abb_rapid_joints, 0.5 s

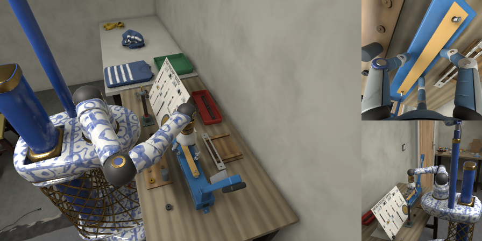R joints 82 97 86 123 -97 89 40, 411 -138 848, 1 2 -100, 100 1 1, 76, tips 0 -34 147, 44 26 148, -45 26 147. Torso joints 581. Base. Camera 219 -726 1642, 20 70 -69, 95 -30 -2
MoveAbsJ [82.4,96.5,86.3,123.0,-97.1,89.3,40.3], vmax, fine, tool0;
g_MoveTo 75.5;
Set_thumb [0.0,-34.3,146.7];
Set_index [44.0,25.7,148.0];
Set_middle [-45.1,25.9,147.2];
Set_torso [581.5];
Set_base [0.0,0.0,0.0];

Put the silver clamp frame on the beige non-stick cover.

MoveAbsJ [82.0,95.1,88.0,122.8,-95.0,90.0,40.3], vmax, fine, tool0;
g_MoveTo 80.4;
Set_thumb [0.0,-35.7,146.6];
Set_index [46.5,26.6,147.2];
Set_middle [-46.8,26.9,146.8];
